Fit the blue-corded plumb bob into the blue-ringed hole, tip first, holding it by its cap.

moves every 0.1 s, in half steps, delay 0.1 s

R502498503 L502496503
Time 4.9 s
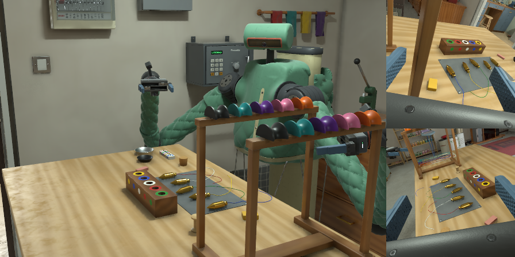C515 R462566677522507403402499478110e448663805 L578580525401513505504492600110e666669594

L516498507501498497500
L538500512501494490500
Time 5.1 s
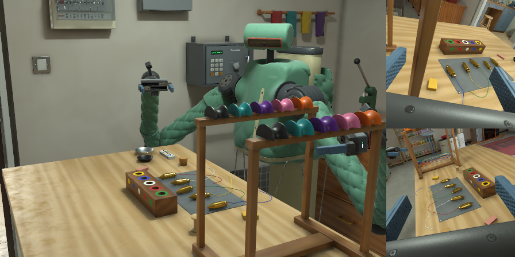C515 R463567677522507403402500478110e448663805 L578580525401514505504492600110e666669594

L553502533501492483500
L553504561503488477500
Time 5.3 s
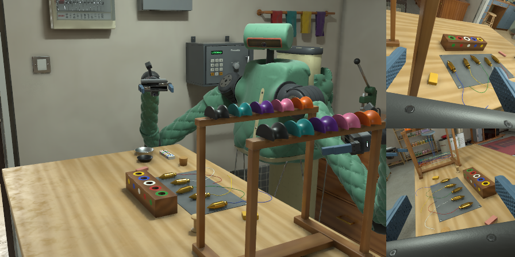C515 R463567677522507403402500478110e448663805 L583580526402518502501491600110e669669595

R499498503 L524510582503486475500
L479514585502486473493
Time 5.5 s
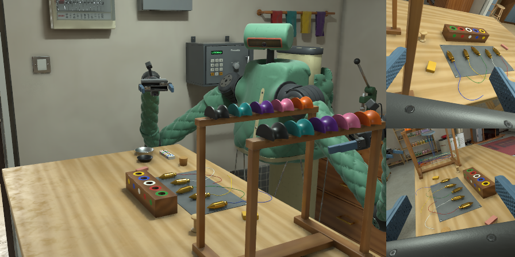C515 R463566677522507403402500478110e448663805 L588581533403526498495490599110e674668598

L440520578502486473500
L421522566503486475482
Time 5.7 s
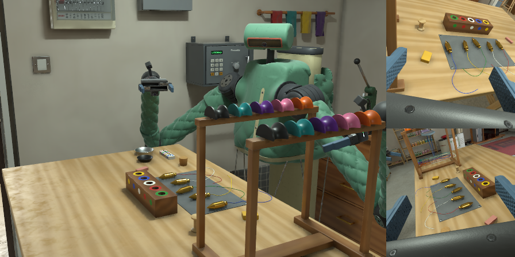C515 R463567677522507403402500478110e448663805 L583583542407535493489490599103e679668601

R501496502 L413524553503486475500
L408526541502488473487
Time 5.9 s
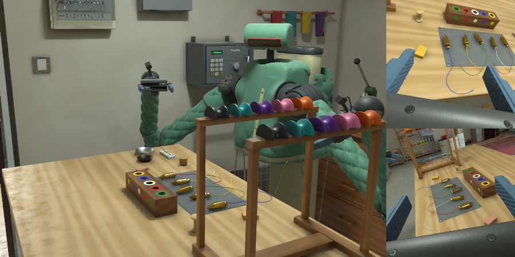C515 R462567676522507403402500478110e448663805 L575586548411544489483490598091e682664600

L405530532502488473500
L407532524503486475488
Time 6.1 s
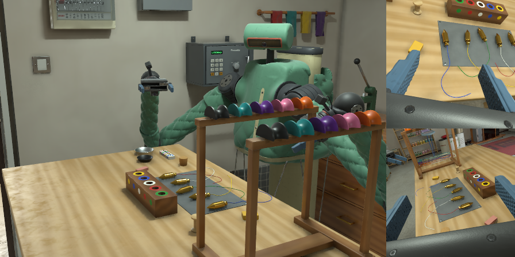C515 R463566676522507403402500478110e448663805 L565589551416552486478491597078e684658595

L404538516503484475500
L405542506502486473488
